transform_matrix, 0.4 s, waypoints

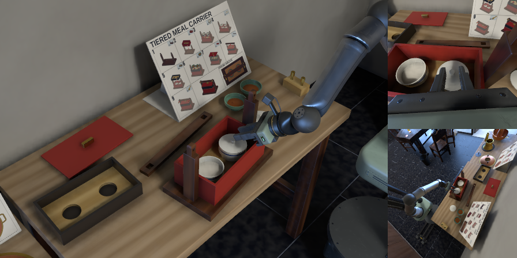R 372 542 911, 77 27 -58, 33 -94 0, 27. Base. Camera -254 1359 1849, 53 -52 -67, -69 -72 1
matrix: 0.552 0.329 0.766 0.372 0.191 -0.944 0.268 0.542 0.812 -0.001 -0.584 0.911; gripper: 0.027
base: 0.000 0.000 0.000

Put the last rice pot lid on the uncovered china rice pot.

matrix: 0.586 0.180 0.790 0.339 0.105 -0.984 0.146 0.471 0.803 -0.003 -0.595 0.925; gripper: 0.036
base: 0.000 0.001 0.000
